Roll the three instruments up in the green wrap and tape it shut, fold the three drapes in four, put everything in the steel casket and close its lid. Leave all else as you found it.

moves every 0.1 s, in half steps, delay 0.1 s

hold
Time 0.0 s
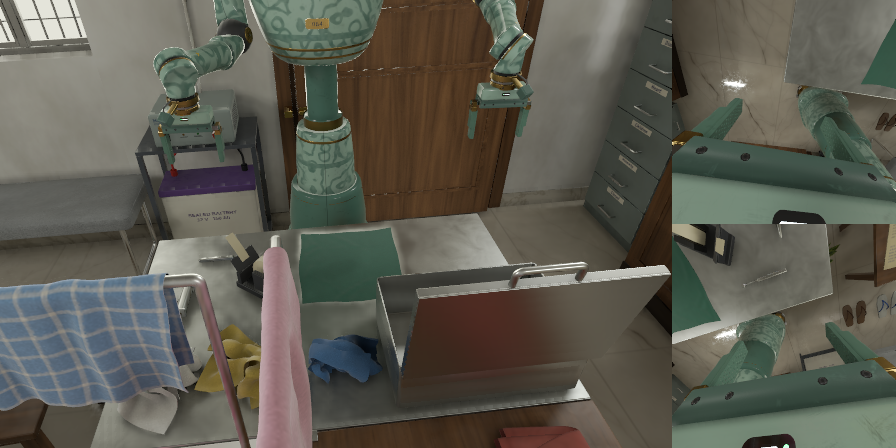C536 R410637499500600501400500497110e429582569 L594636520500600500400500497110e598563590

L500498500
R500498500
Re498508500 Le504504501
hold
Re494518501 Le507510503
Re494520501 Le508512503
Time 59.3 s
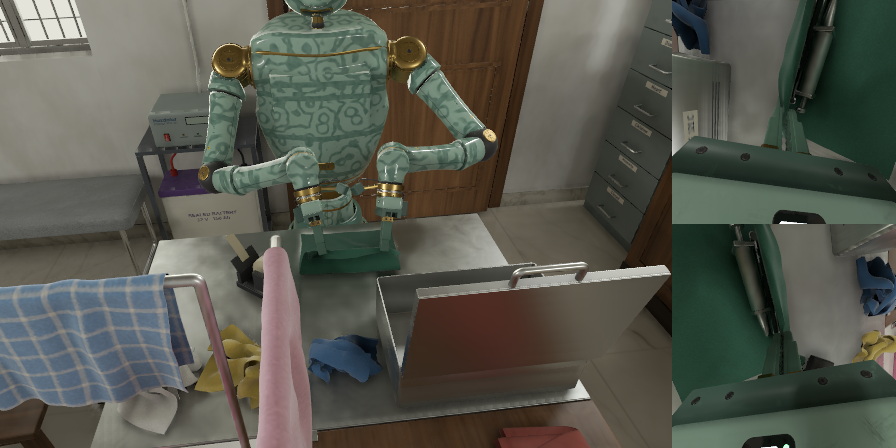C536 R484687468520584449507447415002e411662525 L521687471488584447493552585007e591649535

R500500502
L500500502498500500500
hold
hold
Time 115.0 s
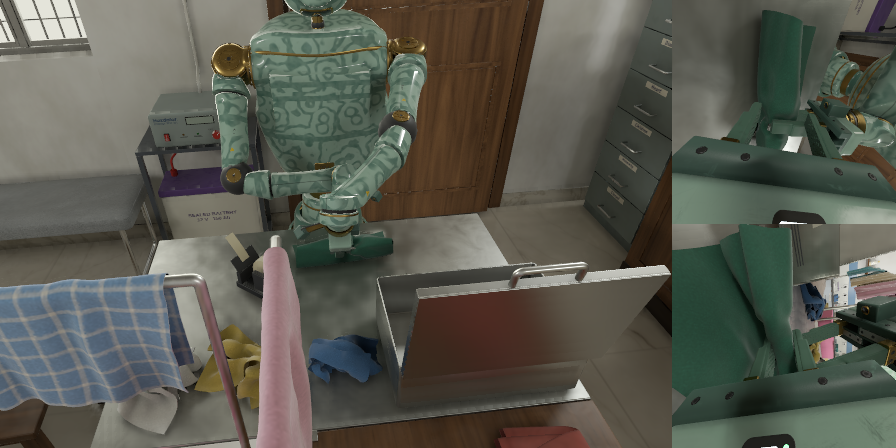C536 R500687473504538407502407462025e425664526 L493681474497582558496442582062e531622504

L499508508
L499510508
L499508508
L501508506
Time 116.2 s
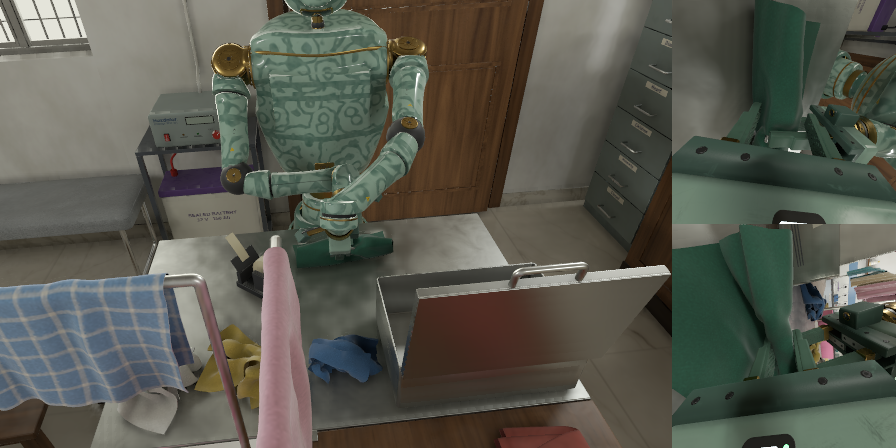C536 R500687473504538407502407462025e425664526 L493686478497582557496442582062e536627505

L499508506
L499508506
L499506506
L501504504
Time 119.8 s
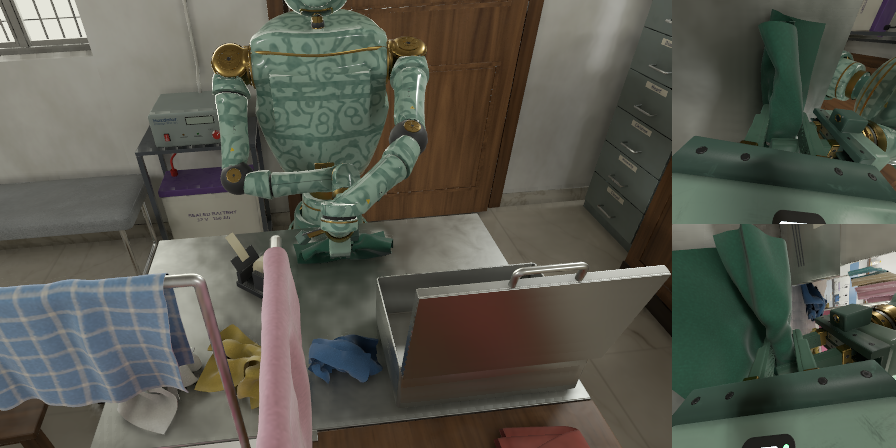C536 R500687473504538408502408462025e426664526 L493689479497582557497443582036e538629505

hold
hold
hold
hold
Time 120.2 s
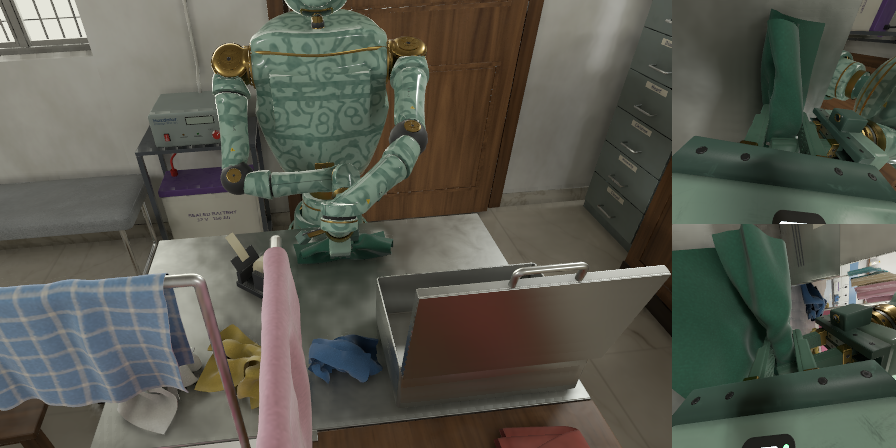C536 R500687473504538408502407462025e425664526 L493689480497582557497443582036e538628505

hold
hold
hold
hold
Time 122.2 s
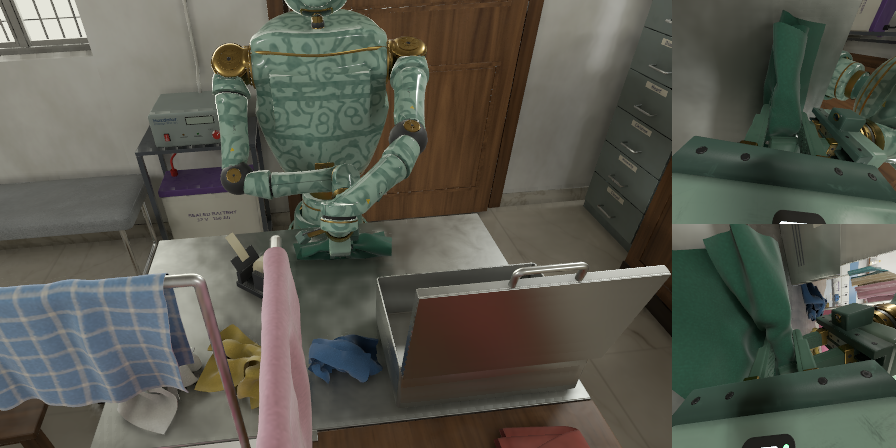C536 R500687473504538408502407462024e425664526 L493689479497582557497443582036e537628505

hold
hold
hold
hold
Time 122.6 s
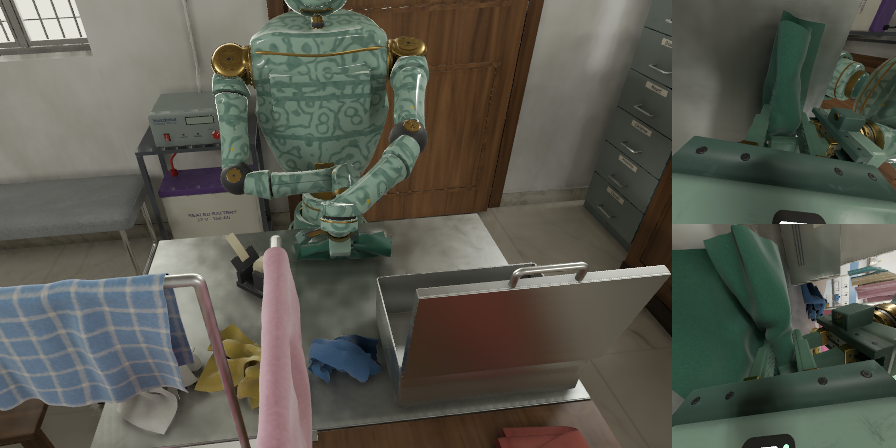C536 R500687473504538408502408462024e425664526 L493689479497582557497443582035e537628505

hold
hold
hold
hold
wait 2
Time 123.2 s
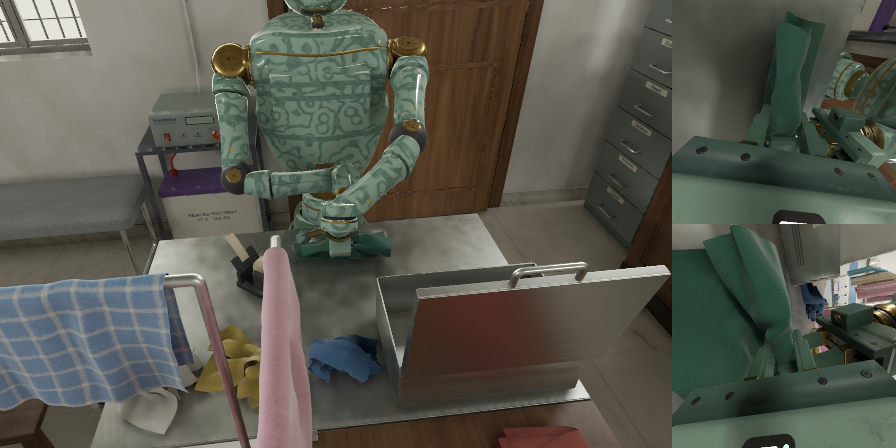C536 R500687473504538408502407462024e425664526 L493689480497582557497443582035e537628505

hold
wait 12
R500498498500500500510
hold
R500498500498500500511
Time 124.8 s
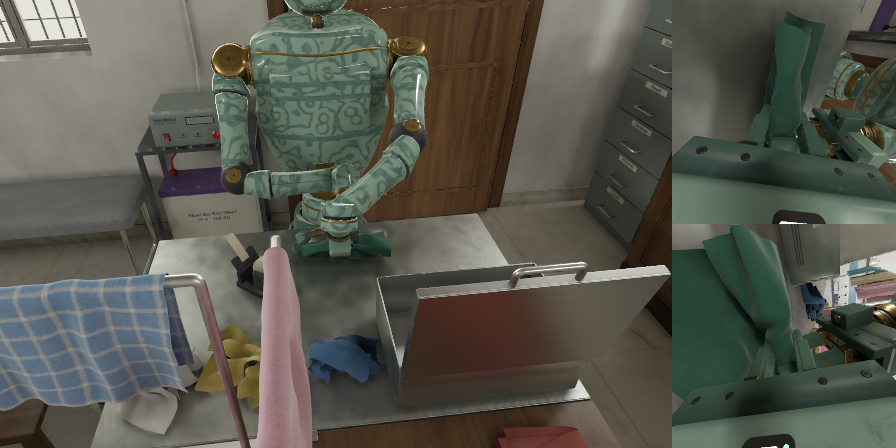C536 R500687473504538408502407462029e425664526 L493689480497582557497443582036e537628505

hold
hold
R500496512
R498490527
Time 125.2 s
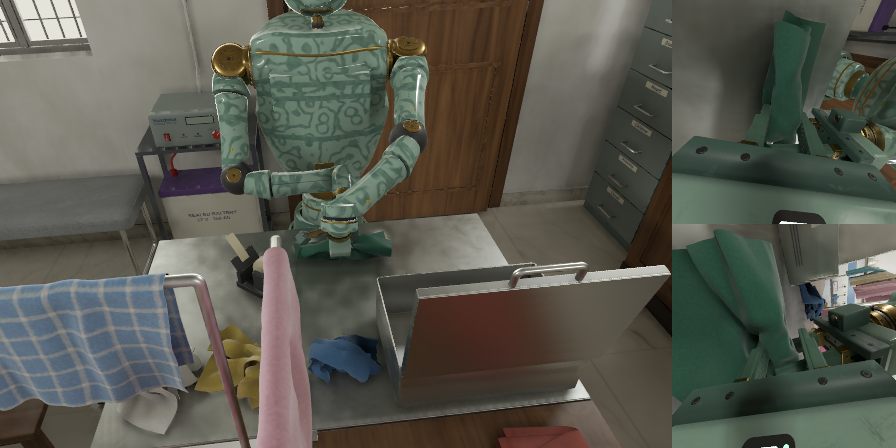C536 R500687473504537407502407463040e426664526 L493689480497582558496442582036e537629505

R497484537
R498484539
R499484536506500501500
R499484535512500500500e506512515
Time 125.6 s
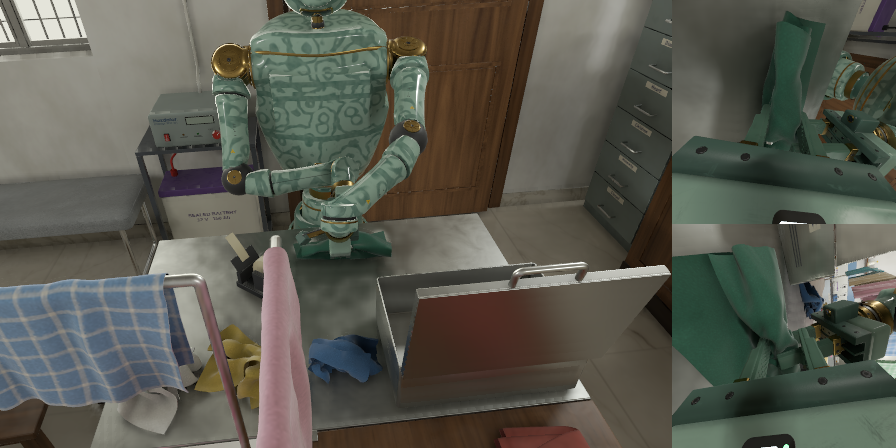C536 R499685479504537407502407463040e425667530 L493689480497582558496442582036e537629505

R499486535516502500500e509512517
R497486535516502502500
R481488525516498500500
R457490510518496497503
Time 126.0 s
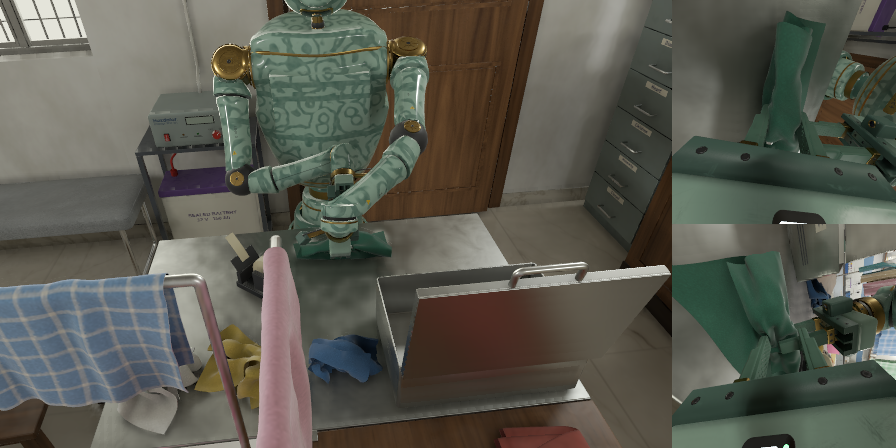C536 R499681487504547412502412453040e426670534 L493689480497582558496442582036e538629505

R439492501518496497500
R437492499518494497500
R439492501518494495500e435492499
R439492501520494495505e437488499
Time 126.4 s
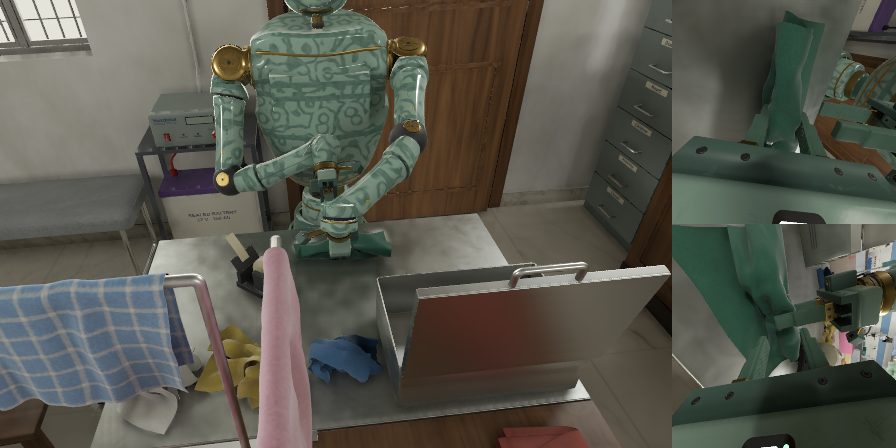C536 R488679488508559420503419441043e415671536 L493689480497582558496442582036e538629505

R441490496522494497500e444488502
R445484494524496497503e454486501
R445482494526496496500
R445482494528496496504
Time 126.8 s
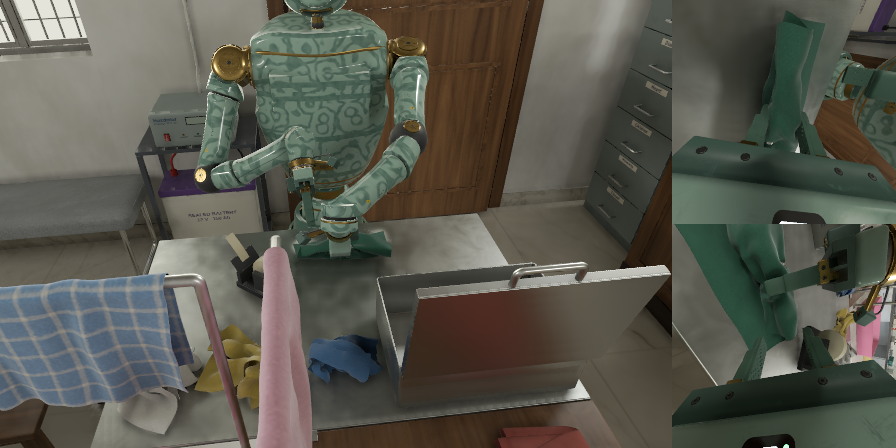C536 R475677488514571431503430429051e403668536 L493689480497582558496442582036e537629505

R445482494528496496500
R447480494528496496500
R463486495520496497500
R486494498
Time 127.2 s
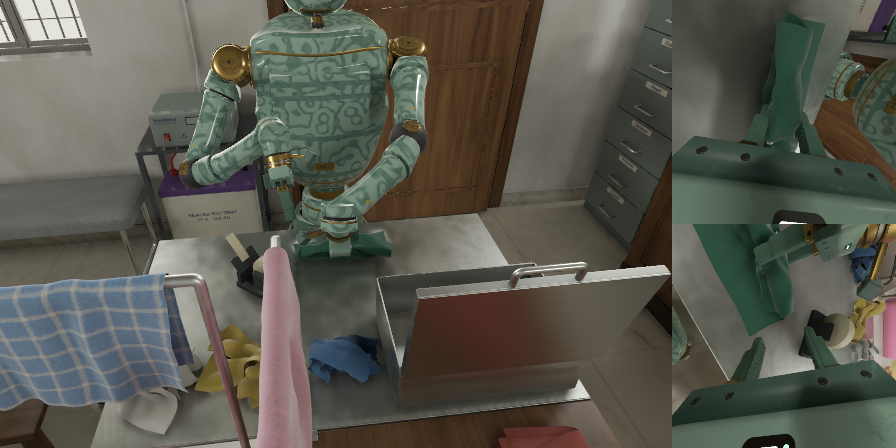C536 R463673486519583447503446416055e393663535 L493689480497582558496442582036e537629505

hold
R500500502
hold
hold
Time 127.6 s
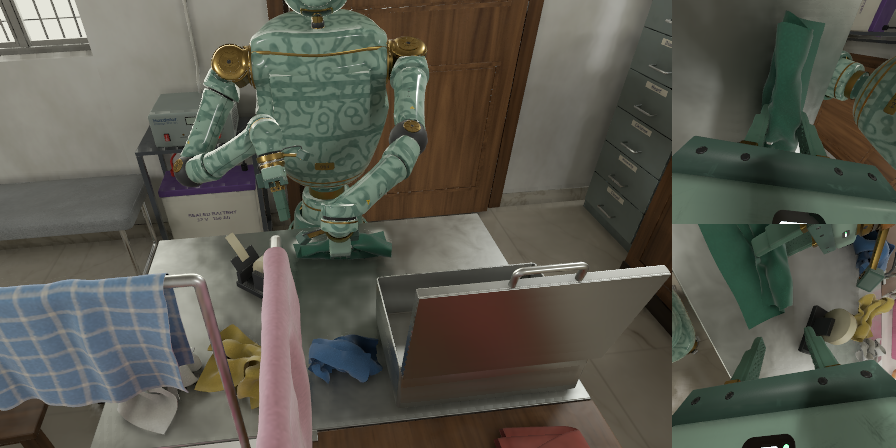C536 R461672486520585451504449414055e392662534 L493689480497582558496442582036e537629505

hold
L500500500488502498500
L502500498475502498500
L502500500470500500500
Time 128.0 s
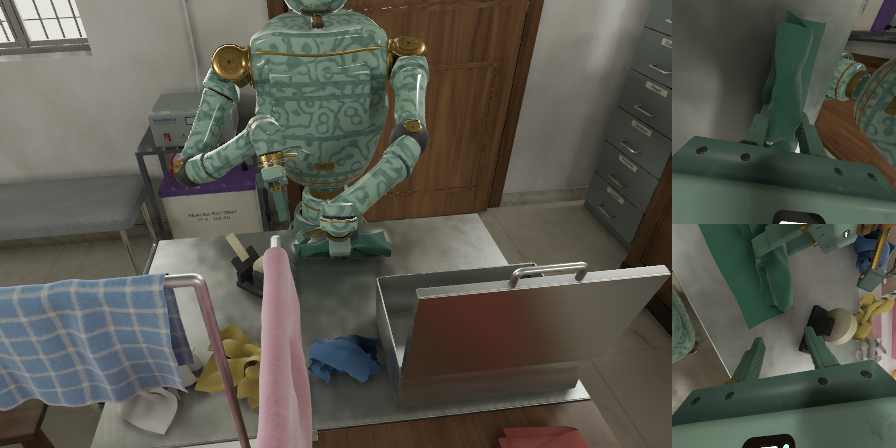C536 R461672486520585451503449414055e392662534 L493689480498584554496445584036e539629505

L500498500472500500500
L500498498471500498500
L499500496471500498500
L500500498472500500500
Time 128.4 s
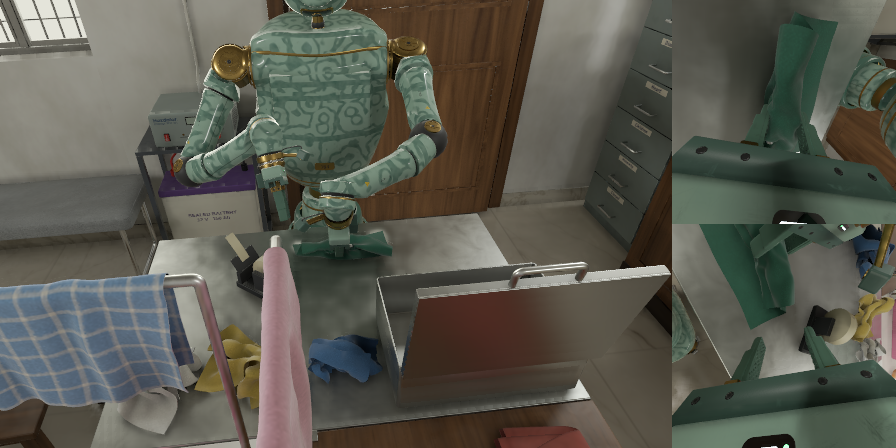C536 R461672486520585451504449414055e392662534 L493689479499594534496466594035e550629505

L500498500471500498500
L502498498469500498500
L502498498467502499500
L500498498467502499500
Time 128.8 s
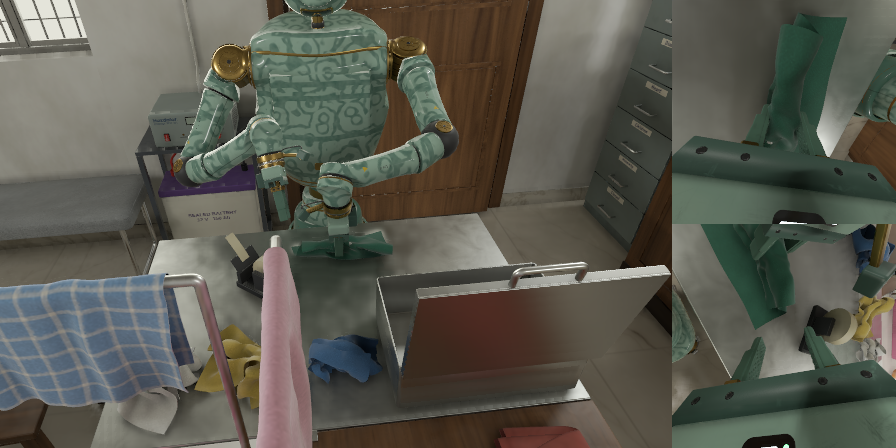C536 R461672486520585451504449414055e392662534 L493690478500599512496488599035e557630507

L500498500467500499500
L502496500467500497500
L500494500465500497500
L500494498465500499500
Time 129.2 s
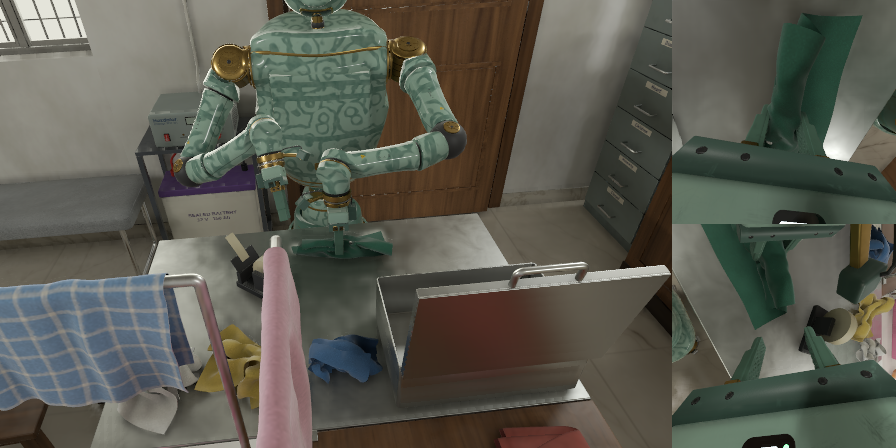C536 R461672486520585451504449414055e392662534 L494690478501599487496513599035e562631508

L500496498467500499500
L500496500467500499500
L500496498465500499500
L502494498465500497500
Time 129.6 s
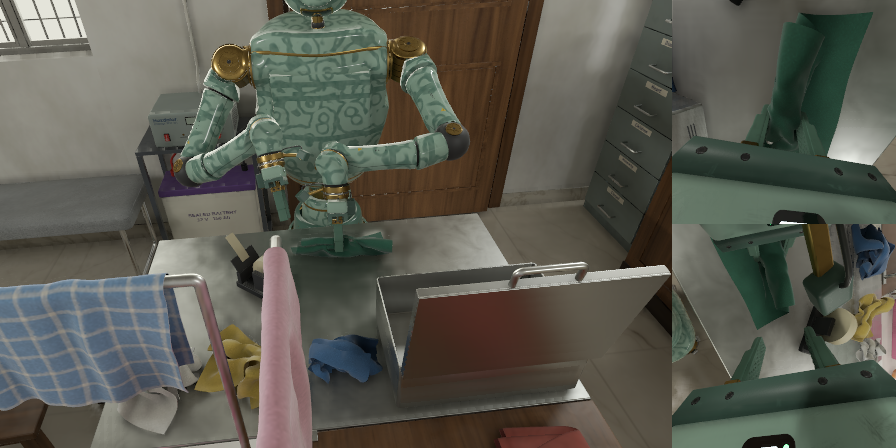C536 R461672486520585451504449414055e392662534 L493689477502594465496535594035e564633509

L500494500465500497500
L500494500465502499500
L500494500465502499500
L500494500465500497500
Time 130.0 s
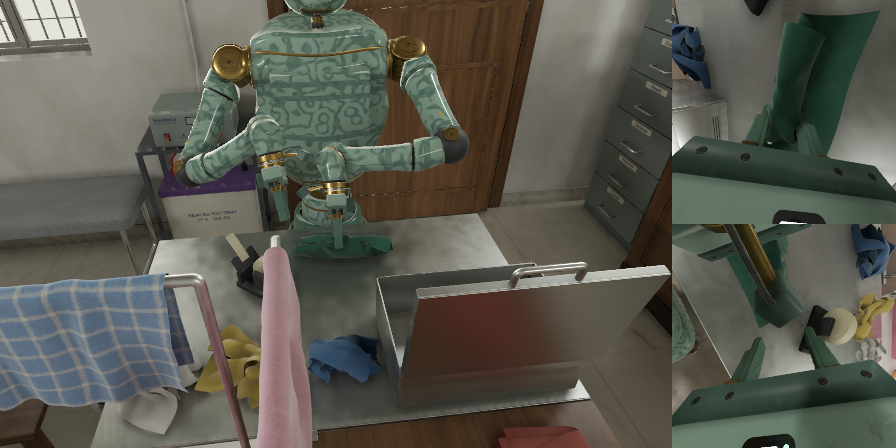C536 R461672486520585451504449414055e392662534 L493688477503581442497558581035e564636511

L500494502465500497500
L500492502467500499500
L500492500470500500500
L500492500471500498500
